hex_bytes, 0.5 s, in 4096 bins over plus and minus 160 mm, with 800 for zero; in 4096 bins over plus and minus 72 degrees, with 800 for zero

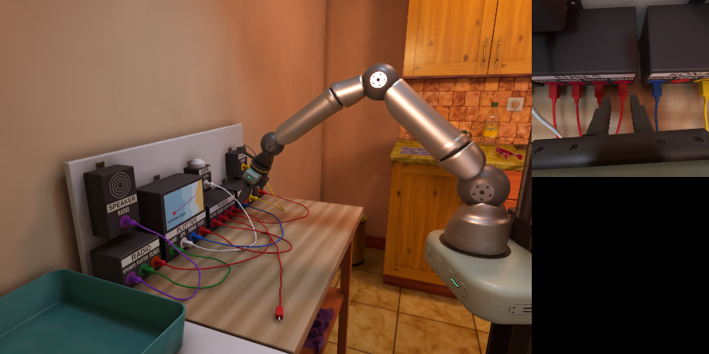R -86 375 1115, -47 87 17, 35 0 94, 26. Base. Camera 454, 0 26 97, 100 1 0

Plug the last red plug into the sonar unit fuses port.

7E755921D9097665EDB7E800800800
